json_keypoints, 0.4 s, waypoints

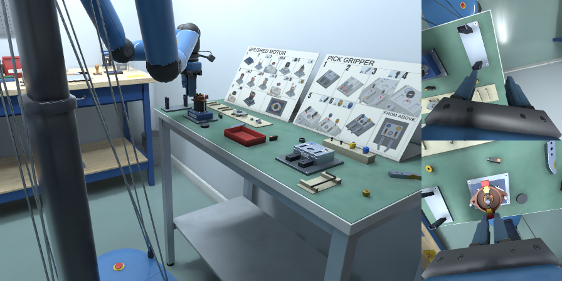R 413 39 113, 0 0 -100, -16 -99 0, 14. L 540 240 107, 0 0 -100, 57 82 0, 62. Base. Camera -353 -926 380, 63 69 -36, 74 -67 1
{"right": {"points": [412.5, 38.8, 233.4, 415.6, 55.7, 113.4, 410.2, 22.1, 113.4]}, "left": {"points": [540.2, 240.0, 227.2, 563.2, 273.9, 107.2, 516.9, 206.5, 107.2]}, "base": [0.0, 0.0, 0.000]}

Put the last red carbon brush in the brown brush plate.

{"right": {"points": [412.0, 38.4, 230.1, 414.6, 52.3, 110.1, 410.1, 24.7, 110.1]}, "left": {"points": [540.2, 239.9, 227.2, 563.2, 273.8, 107.2, 516.8, 206.4, 107.2]}}
